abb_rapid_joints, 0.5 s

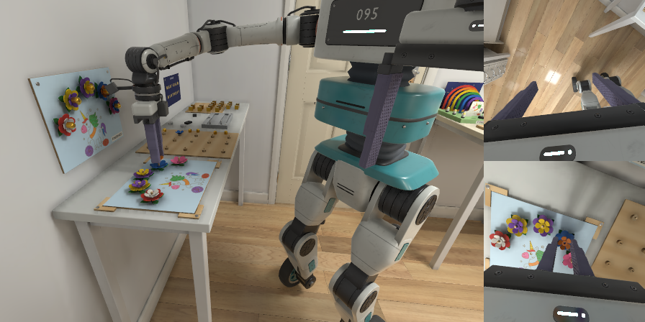R joints 83 42 -94 72 -92 79 -121, 556 -305 50, 0 0 -100, -49 -87 0, 30. L joints -34 128 38 119 116 -73 48, 385 275 217, 0 0 -100, 0 -100 0, 128. Torso joints 372. Base. Camera 686 353 352, -49 -75 -45, -84 54 2
T_ROB_R: MoveAbsJ [82.7,42.4,-94.4,72.0,-92.2,79.4,-120.7], vmax, fine, tool0;
T_ROB_R: g_MoveTo 29.6;
T_ROB_L: MoveAbsJ [-34.5,128.2,37.7,118.5,116.2,-73.2,47.8], vmax, fine, tool0;
T_ROB_L: g_MoveTo 128.0;
Set_torso [372.1];
Set_base [0.0,0.0,0.0];

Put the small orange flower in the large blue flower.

T_ROB_R: MoveAbsJ [82.3,41.8,-96.4,71.1,-91.7,77.2,-121.0], vmax, fine, tool0;
T_ROB_R: g_MoveTo 39.6;
